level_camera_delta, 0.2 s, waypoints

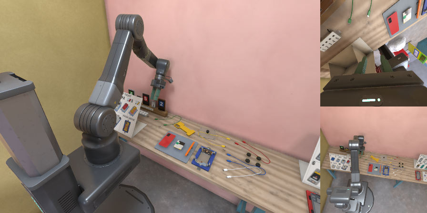R -32 496 915, -26 84 -47, 52 -29 -81, 40. Base. Camera 711, 1 52 85, 100 -2 0

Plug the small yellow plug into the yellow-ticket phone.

R529508488501481498500 B501499500
